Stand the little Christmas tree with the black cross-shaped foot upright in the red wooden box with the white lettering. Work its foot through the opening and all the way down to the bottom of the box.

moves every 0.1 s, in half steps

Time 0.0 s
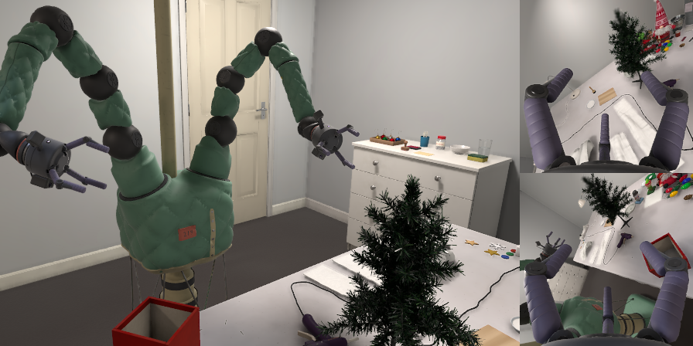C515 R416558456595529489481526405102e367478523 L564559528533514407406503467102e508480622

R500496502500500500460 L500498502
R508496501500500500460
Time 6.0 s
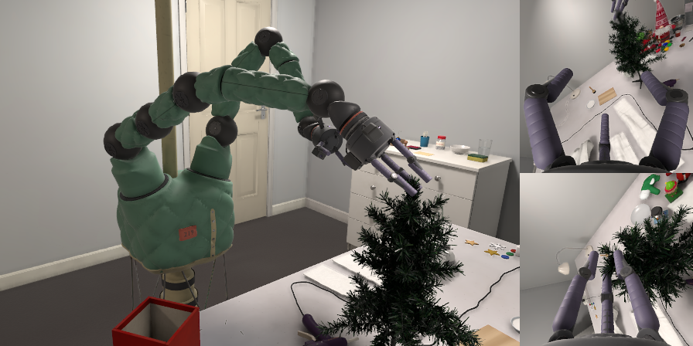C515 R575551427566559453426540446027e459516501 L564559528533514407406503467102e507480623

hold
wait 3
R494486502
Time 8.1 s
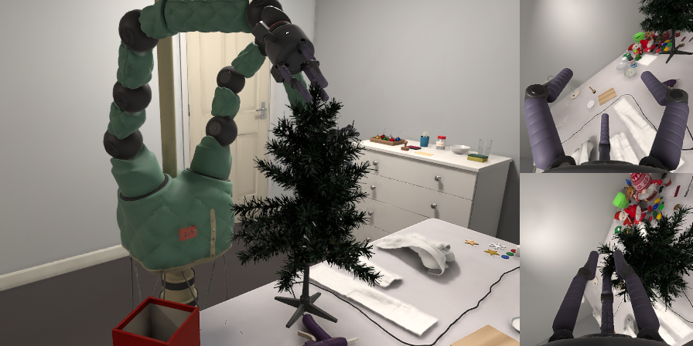C515 R524510429536558427409540487027e423479513 L564559528533514407406503467102e507480623

R348498506502540500500
R348498506500540500500
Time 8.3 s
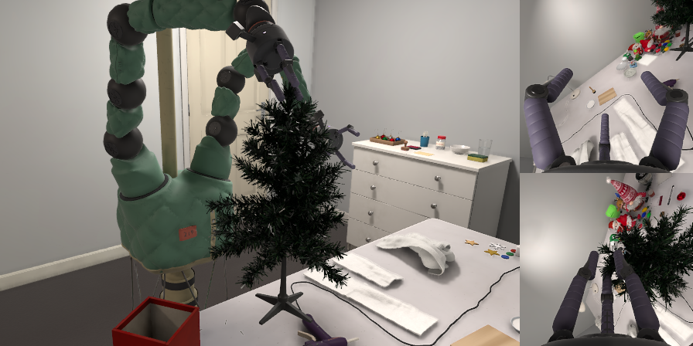C515 R512509430528559424409541497027e416476515 L564559528533514407406503467102e507480623

R348498508500540500500
R350498508500538502500
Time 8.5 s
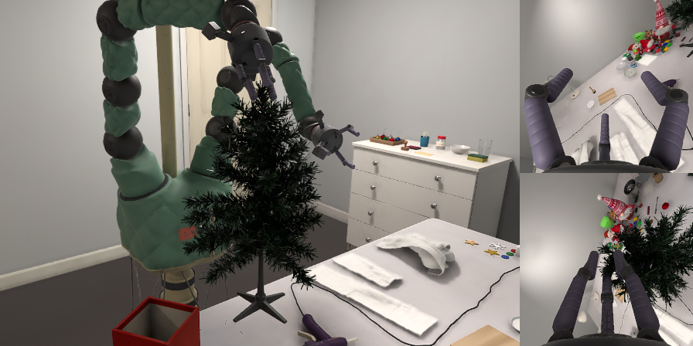C515 R500509430520558421409541507027e409473517 L564559528533514407406503467102e507480623

R350498508502536502500
R350500508502532502500
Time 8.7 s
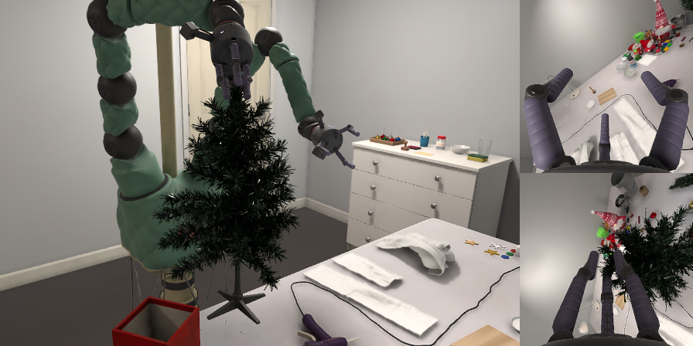C515 R488509431512558420410541516027e402472520 L564559528533514407406503467102e507480623

R350500508502530500500
R350502510500526500500
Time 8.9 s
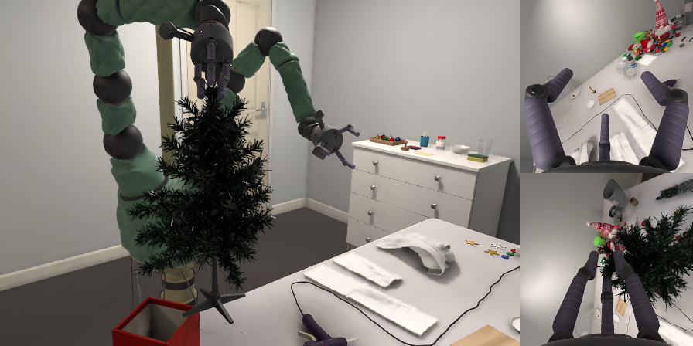C515 R476509432505558419412541523027e395470522 L564559528533514407406503467102e507480623

R354506509500522500500
R366512509
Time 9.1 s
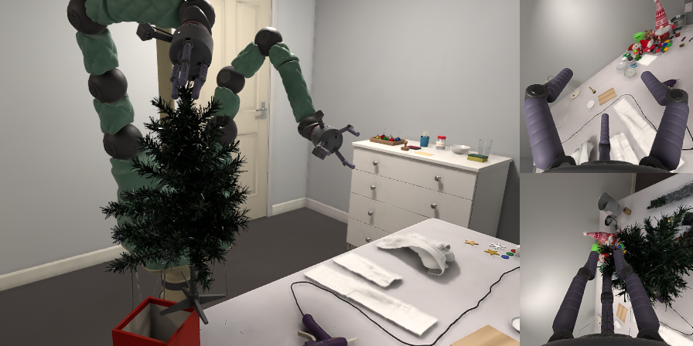C515 R465510432500558419413541529027e388470525 L564559528533514407406503467102e508480623

R384518507502508500500
R414520507
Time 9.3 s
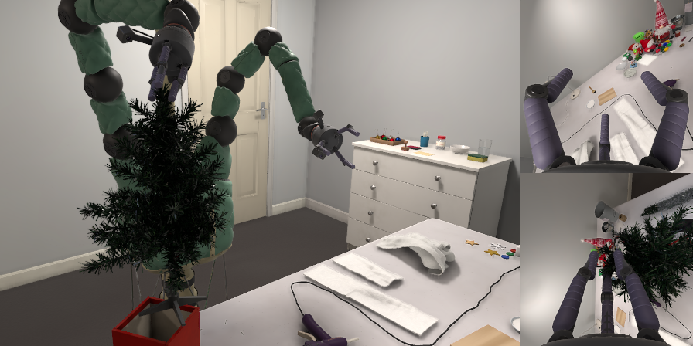C515 R455511433498558419414541531027e381469528 L564559528533514407406503467102e508480623

R442518507
R466510505
